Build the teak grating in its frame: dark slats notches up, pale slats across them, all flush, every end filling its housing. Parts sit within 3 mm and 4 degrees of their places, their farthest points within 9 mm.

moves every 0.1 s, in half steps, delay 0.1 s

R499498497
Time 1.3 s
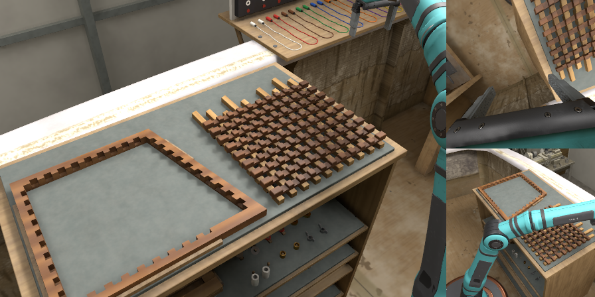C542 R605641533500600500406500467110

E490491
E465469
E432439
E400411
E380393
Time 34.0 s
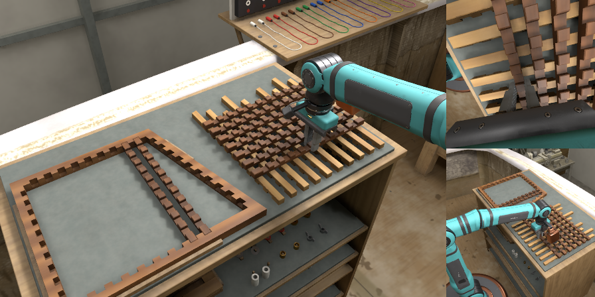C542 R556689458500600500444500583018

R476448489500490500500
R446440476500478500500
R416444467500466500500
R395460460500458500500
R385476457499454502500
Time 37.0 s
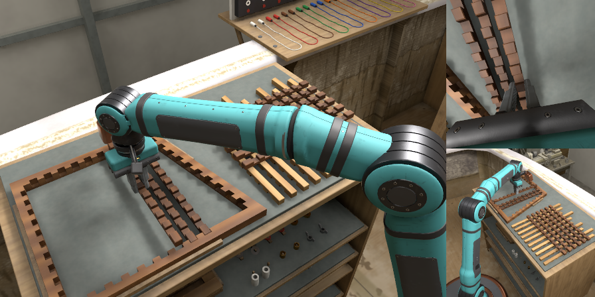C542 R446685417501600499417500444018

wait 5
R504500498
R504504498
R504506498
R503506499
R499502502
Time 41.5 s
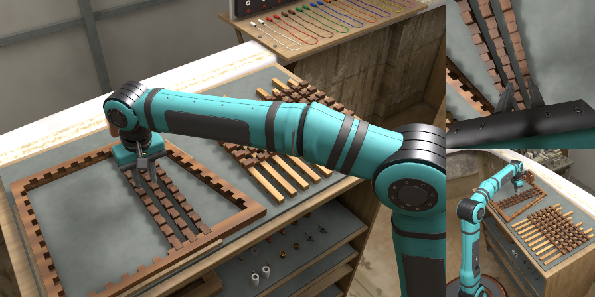C542 R451682420500600500413500451029

R607482547500544500500
R610490549500546500500
R610494549501546498500
R609496548501546498500
R610496548500546500500
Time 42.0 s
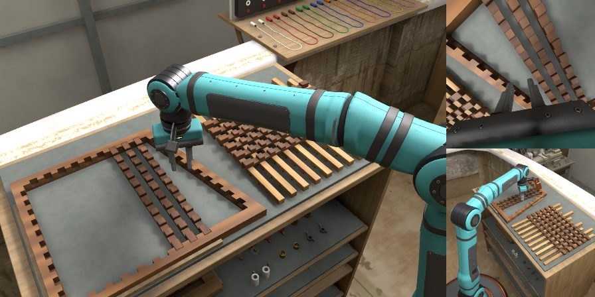C542 R473679430500600500402500482029

R610496548500546500500
R611498548502544500500
R610498549502544498500
R609498549502546498500
R609498549500546498500
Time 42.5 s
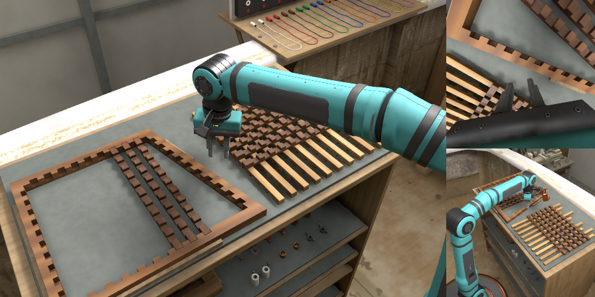C542 R496679441499600500401499516029

R609496548500546500500
R611496549500546500500
R610496549502546499500
R610498549501544497500
R609498550501544497500
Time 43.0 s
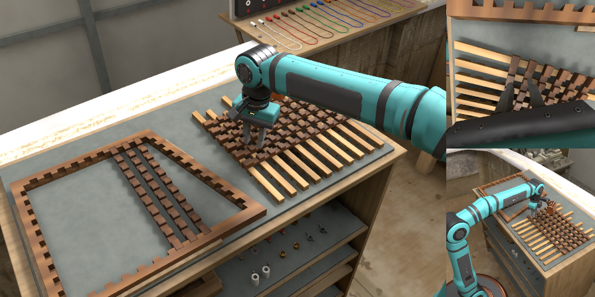C542 R519679451499600500413499549029

R609498549500544500500
R609500549500546500500
R606502546502544499500
R600506544501542499500
R580508535501534499500
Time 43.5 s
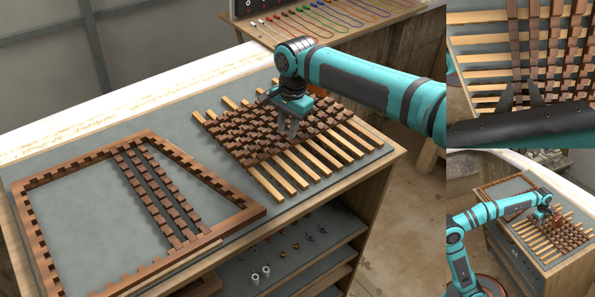C542 R541679462499600500433500575029

R558512525501524498500
R534512515
R515508506501506498500
R506502502
hold
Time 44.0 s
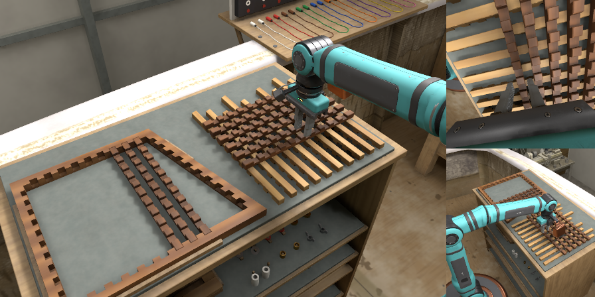C542 R551682466500600500445500583029

hold
hold
hold
R499498497
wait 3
R501512498
R501526498
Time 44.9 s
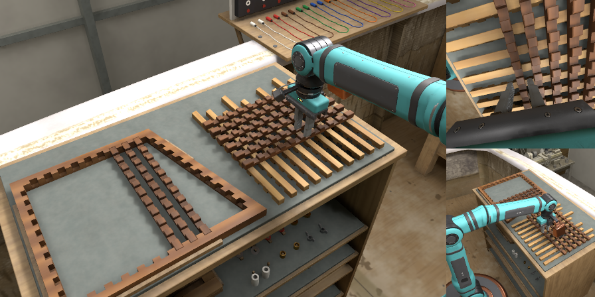C542 R551682466500600500445500583029

R501536498
R501536498
R501524498
hold
hold
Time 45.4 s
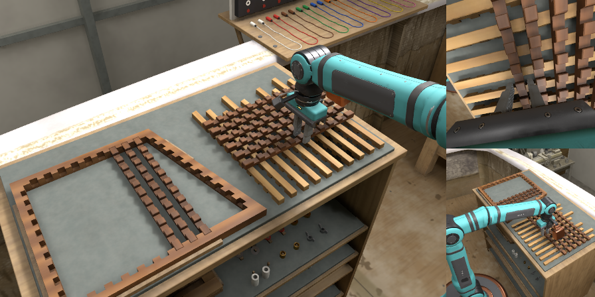C542 R551689466500600500445500583029

hold
R501498498500500500472
hold
hold
hold
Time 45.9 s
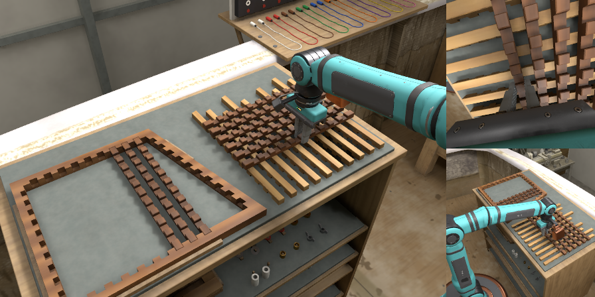C542 R551689466500600500445500583018

R501494498
R499480497
R493462496500498500500
R471446483500488500500
R442440468500476500500
R411448456500464500500
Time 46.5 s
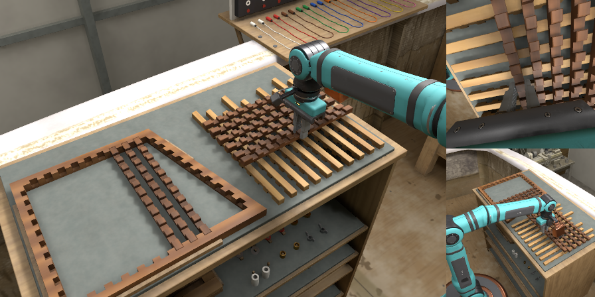C542 R548683465500600500442500581018

R392462447499456502500
R383478443499454502500
R380488440499452501500
R380494438499452501500
R379498440498452501500
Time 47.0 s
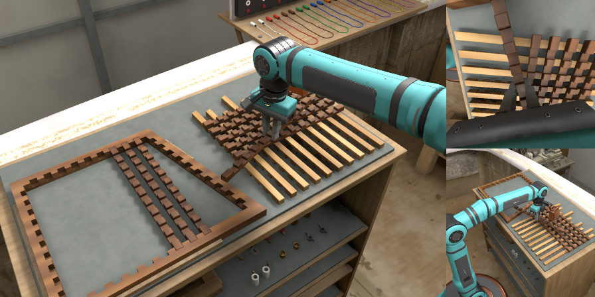C542 R525677454501600500419500559018

R381500440498452501500
R380498439501452502500
R380500440501452502500
R380498440499452503500
R381500441499452503500
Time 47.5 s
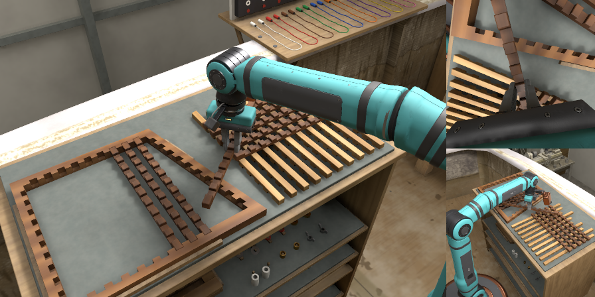C542 R499677441501600501404500527018

R381498440499452502500
R381498440498452500500
R380498439498450500500
R381500440498452500500
R381498439498452502500
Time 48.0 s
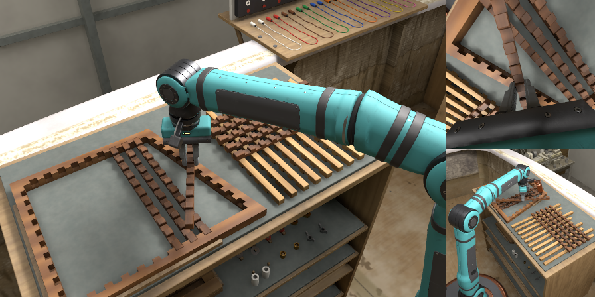C542 R473677429501600500400501491018

R381500440498452502500
R381502441498452502500
R385512443498452501500
R392520446497456501500
R416530456499466502500
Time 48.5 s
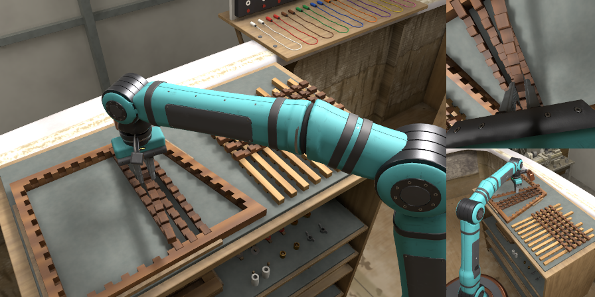C542 R448678417501600499410501456018

R443536470499478502500
R474532485
R493522493
R499512497500498500500
hold
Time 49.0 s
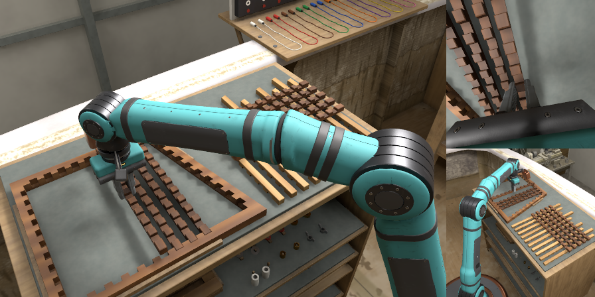C542 R438685412501600499416500445018

hold
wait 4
R504496501
hold
hold
hold
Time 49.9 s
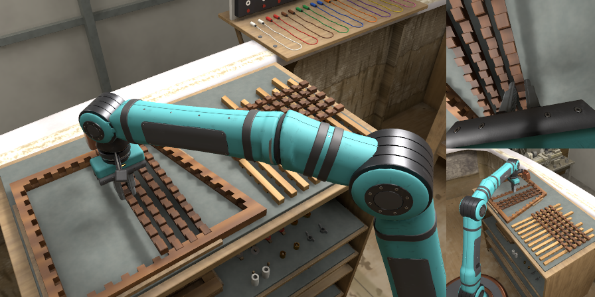C542 R438685412501600499417500445018

hold
R502500497
R502504497
R501506498
R502506501
hold
R501500503
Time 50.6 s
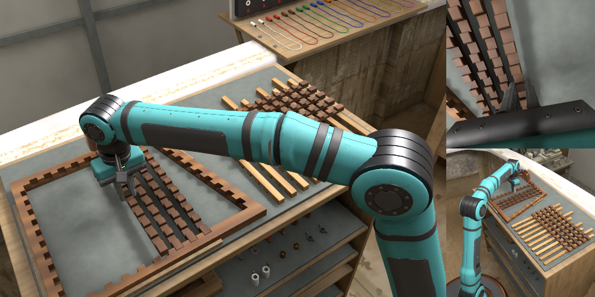C542 R438687412501600499417500445018

R499502502502500501500
R500504500503500502500
R501508498
R503510499
R503516499
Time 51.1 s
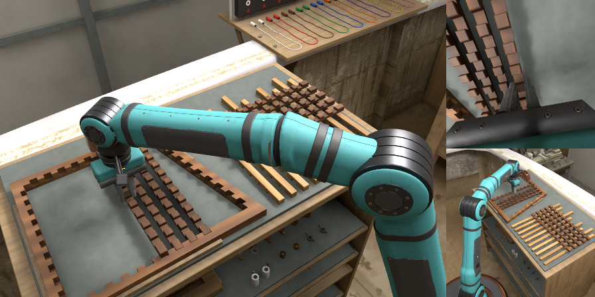C542 R438688412500600500417500445018

R503518499
R501520498
R501522498
R501522498
R503518499
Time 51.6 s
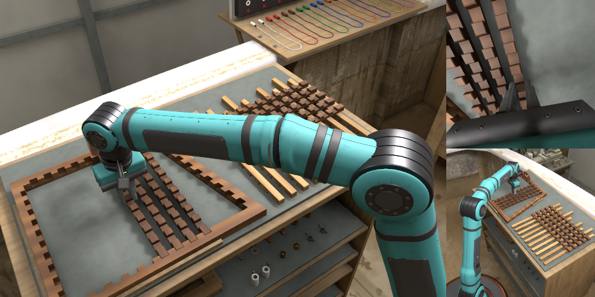C542 R438691412500600500417500445018

hold
hold
R501508498
R501502498
hold
hold
hold
R503496499
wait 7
R503496499500500500511
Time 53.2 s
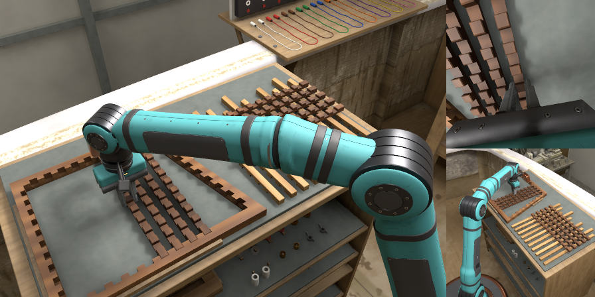C542 R438692412500600500417500445018

hold
hold
hold
R501492498
R501472498
R506450499500502500500
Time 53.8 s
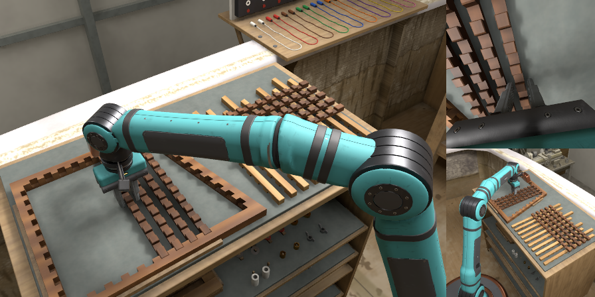C542 R438692413500600500417500445029

R519438508500506500500
R538438518500514500500
R565452535500526500500
R590464549500538500500
R604476559500544500500
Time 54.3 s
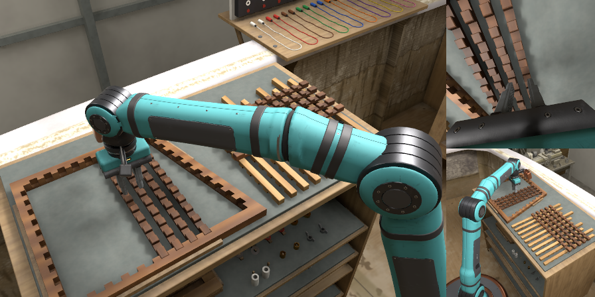C542 R443682415500600500413500451029

R610484563500546500500
R611492562500546500500
R612496562502546501500
R612496561502546500500
R613496561502544498500
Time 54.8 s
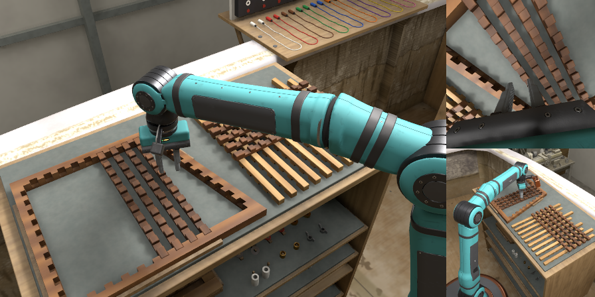C542 R465679428500600499402499482029

R612496563500544498500
R611498563500546498500
R611498564500546500500
R612498562502546500500
R614496562502546500500
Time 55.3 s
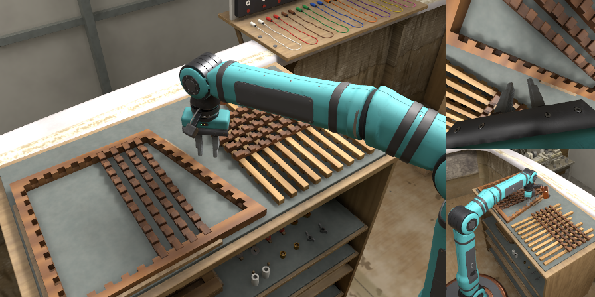C542 R489679442500600499401500516029

R611498562501546498500
R611498562499546498500
R612498562500546500500
R613496562500546500500
R612496561502544499500
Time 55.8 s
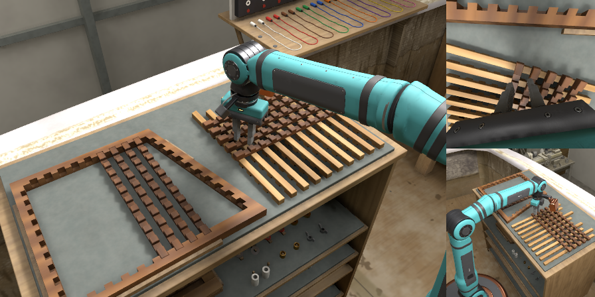C542 R512679456499600499413500549029

R611498564501544497500
R610502563500544497500
R606504559502542499500
R594508550501538499500
R571510537501530499500
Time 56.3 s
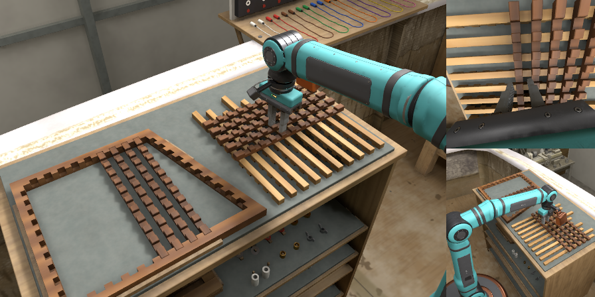C542 R535679469499600500433500575029

R546512526501520498500
R524510515
hold
hold
hold
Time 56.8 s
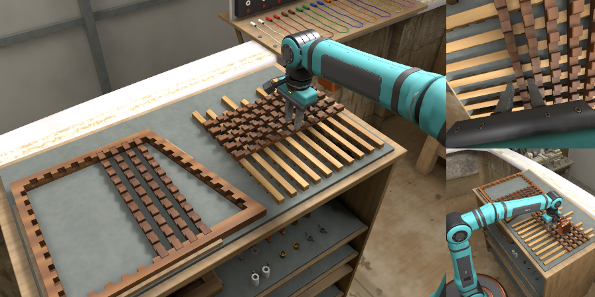C542 R545682475500600500445500583029

hold
hold
hold
R499498497
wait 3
R501512498
R501526498
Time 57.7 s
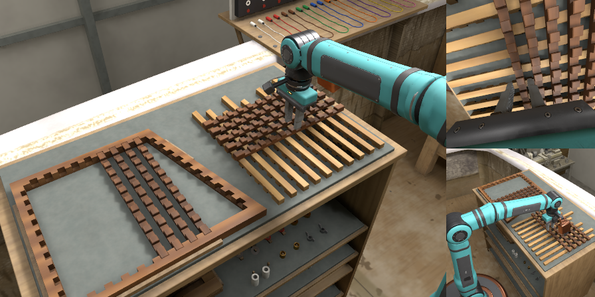C542 R545682475500600500445500583029

R501536498
R501536498
R501522498
hold
R501502498
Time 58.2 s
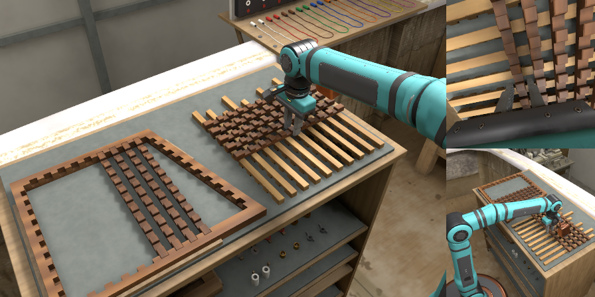C542 R545689475500600500445500583029

hold
hold
hold
R501498498500500500472
hold
hold
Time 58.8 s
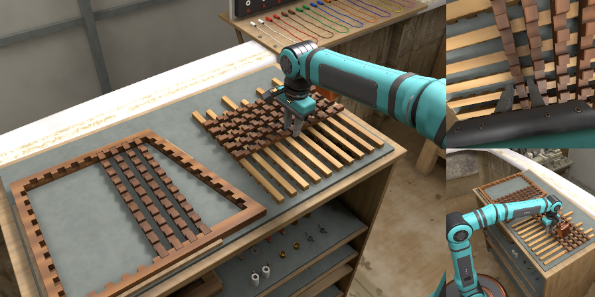C542 R545689475500600500445500583026

hold
R501488498
R501474498
R488456489500494500500
R466442475500486500500
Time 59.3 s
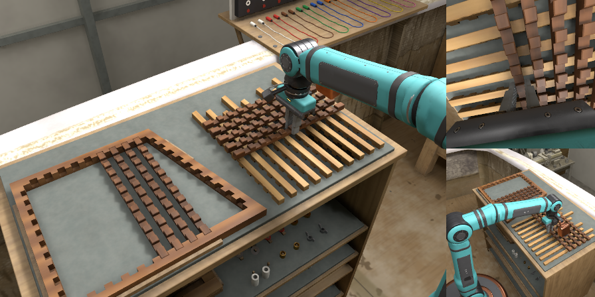C542 R545687475500600500445500583018

R436442459500474500500
R413452446500466500500
R396468438499460502500
R390482432499456502500
R386490431499454501500
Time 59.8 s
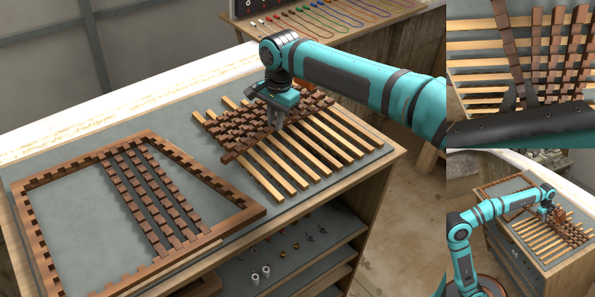C542 R529677465501600500428500570018

R386496430499454501500
R387498431500456503500
R387500429499456503500
R387498429499456503500
R385496430498454501500
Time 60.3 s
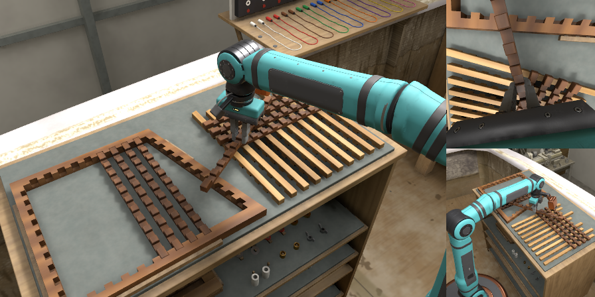C542 R505677451500600500409500542018

R386498431500454500500
R386498431500454500500
R388498430501456502500
R387498430498456502500
R387498432498456502500
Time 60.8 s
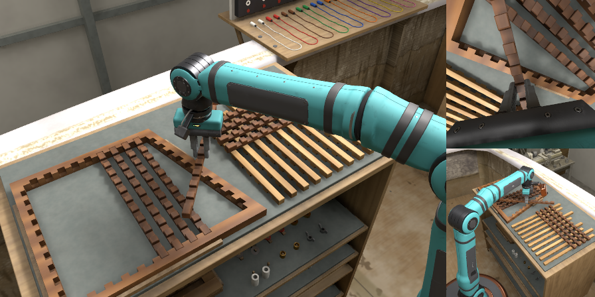C542 R480677436501600501400501509018

R386498431498454502500
R386498431498454502500
R387498429498454500500
R387500431498456500500
R388502431498456502500
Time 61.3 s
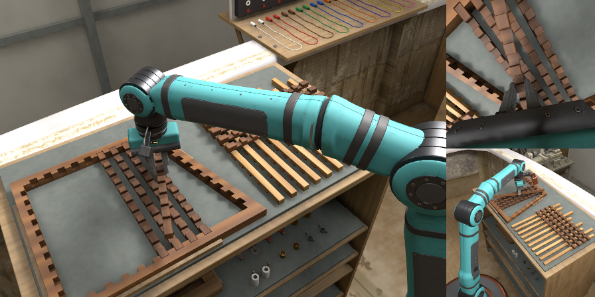C542 R456677421501600500403501475018

R392508433498456501500
R398516436497458501500
R414526447497466501500
R441534463499478502500
R468532479499488502500
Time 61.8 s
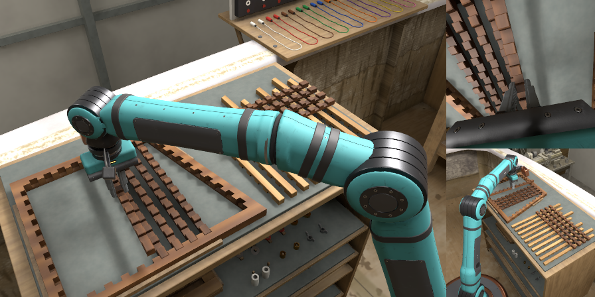C542 R434681408501600499415500448018

R489524491
R498516496500498500500
hold
hold
hold
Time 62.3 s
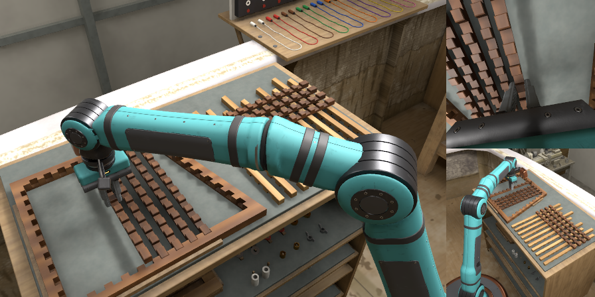C542 R431686407501600499417500445018

hold
hold
hold
R504496501
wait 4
R502500497
R502506497
R501508498
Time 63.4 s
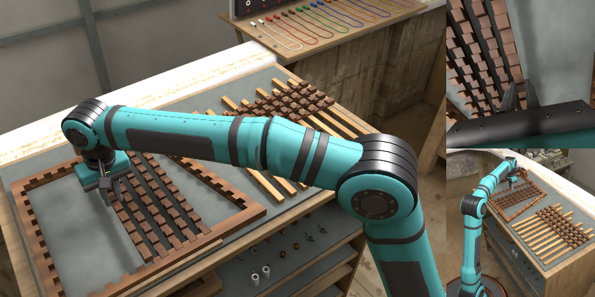C542 R431686407501600499417500445018

hold
R501502503
R501500503
R501502503502500501500
R502504501503500502500
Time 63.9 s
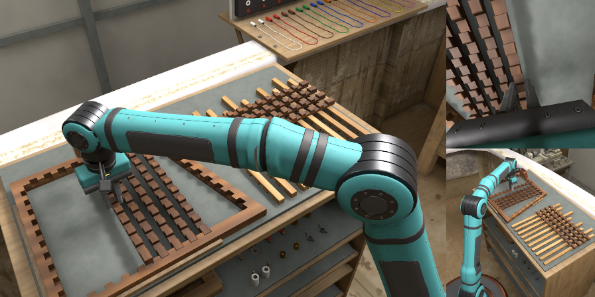C542 R431687407501600499417500445018

R503508499
R503510499
R501514498
R501518498
R503522499
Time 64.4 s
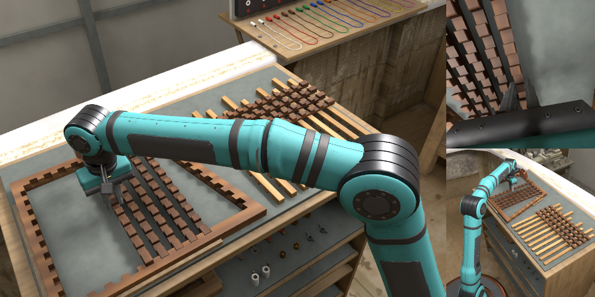C542 R431689407499600501417500445018

R503524499
R503524499
R503518499
R503516499
hold
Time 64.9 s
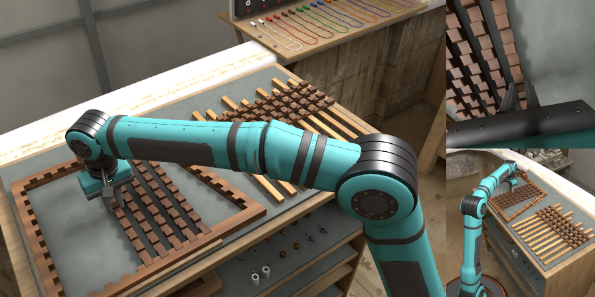C542 R431692407500600500417500445018

R503508499
R503502499
hold
hold
hold
R503496499
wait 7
R503496499500500500511
hold
hold
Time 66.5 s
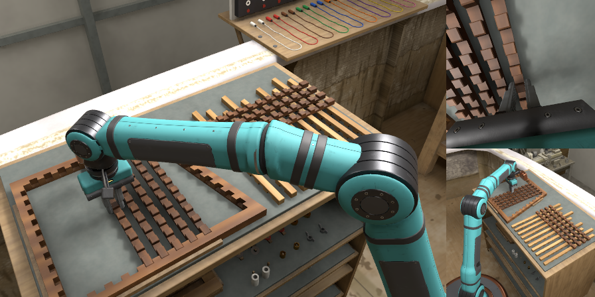C542 R431692407500600500417500445028

hold
R502492497
R501472498
R504450501500502500500
R518438509500508500500
R538440523500514500500
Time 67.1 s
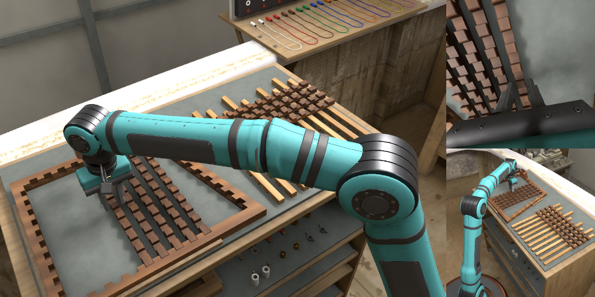C542 R431687407500600500416500445029

R566450542500526500500
R590462560500536500500
R607476571500542500500
R613486575500544500500
R614492575500546500500
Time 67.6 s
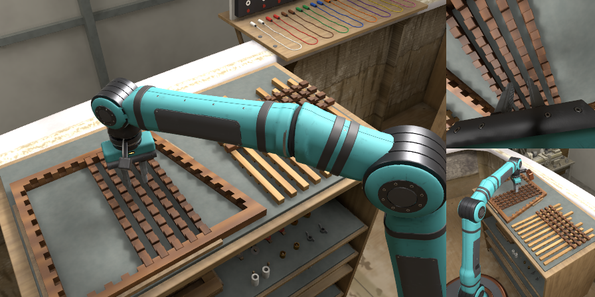C542 R447679418500600500406500465029

R614496576500546500500
R615498575500546500500
R614498576502546498500
R614496576502546498500
R615496577502546498500
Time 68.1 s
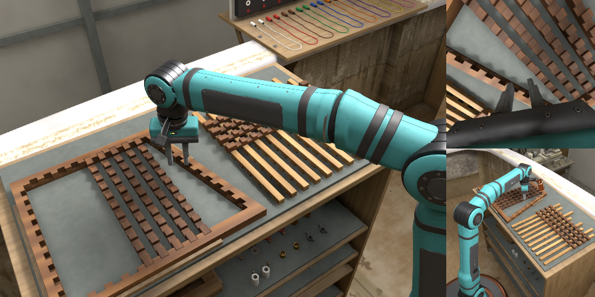C542 R470679435499600500400499499029

R614496577500546500500
R616498578500546500500
R614498577502546500500
R614498576501546498500
R614496576501546497500
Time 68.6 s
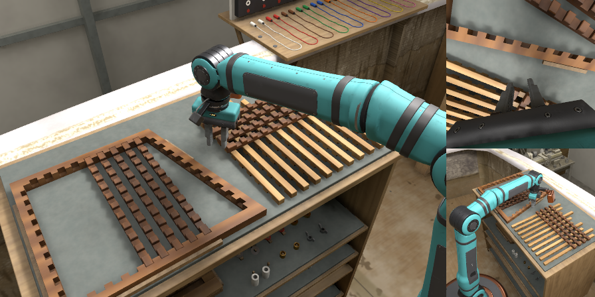C542 R494679451499600500406499533029

R616496577501546497500
R615498576502546499500
R615498578500546500500
R614498576500546500500
R612500576502544499500
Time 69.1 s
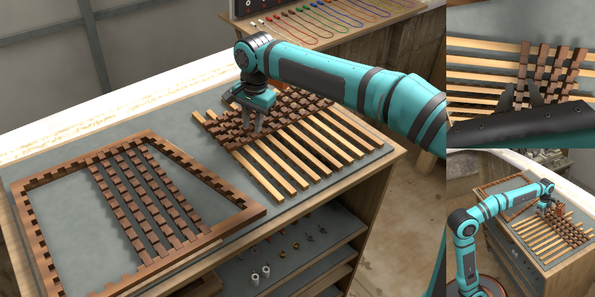C542 R518679468499600500422500563029

R607504571502542499500
R597508564501538499500
R572512548501530499500
R549514531501518498500
R524510515501510498500
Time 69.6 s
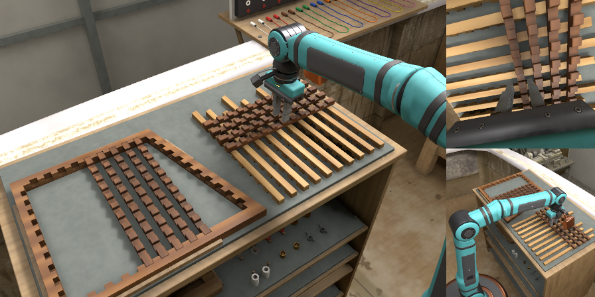C542 R538681482499600500443500582029

hold
hold
hold
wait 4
R498512499
R500526500
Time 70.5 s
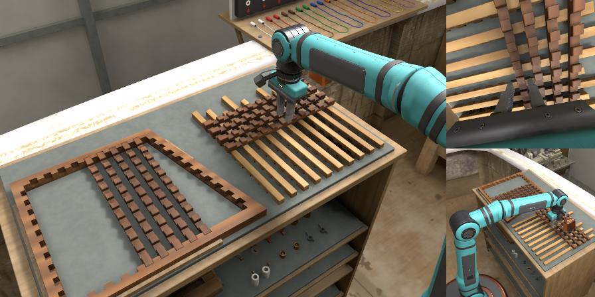C542 R540682483500600500445500584029

R500536500500498500500
R501534498
R501524498
hold
hold
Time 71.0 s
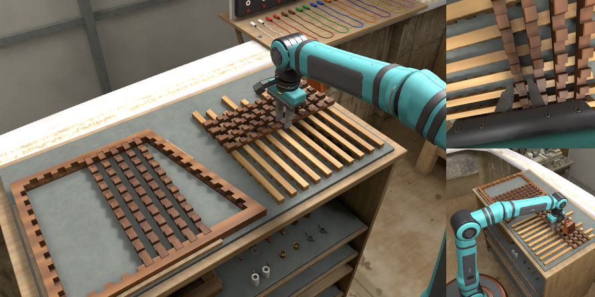C542 R540689483500600500445500583029

hold
hold
R501498498500500500472
hold
hold
hold
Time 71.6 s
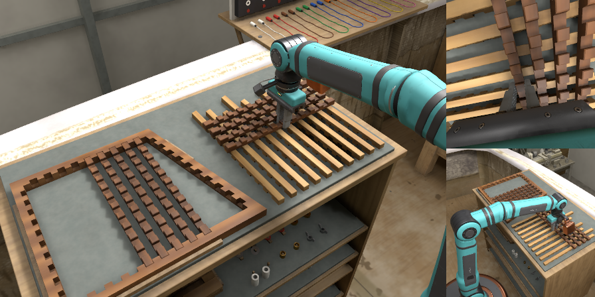C542 R540689483500600500445500583018

R501488498
R501472498
R487454487500494500500
R461440469500484500500
R431440448500474500500
R407452434500464500500
